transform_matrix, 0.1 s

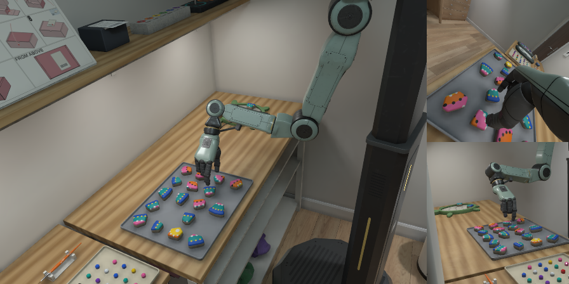R 438 292 68, 1 0 -100, -26 97 0, 44, tips 19 13 149, 19 99 150, 8 52 90, -13 48 80. Base. Camera -294 1056 893, 57 -62 -53, -77 -63 -9
matrix: -0.966 -0.258 0.005 0.438 -0.258 0.966 0.001 0.292 -0.005 0.000 -1.000 0.068; gripper: 0.044; thumb: 0.019 0.013 0.149; index: 0.019 0.099 0.150; middle: 0.008 0.052 0.090; ring: -0.013 0.048 0.080
base: 0.000 0.000 0.000

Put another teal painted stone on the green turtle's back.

matrix: -0.910 -0.414 -0.006 0.430 -0.414 0.910 0.014 0.319 0.000 0.015 -1.000 0.066; index: 0.020 0.100 0.150; middle: 0.008 0.052 0.089
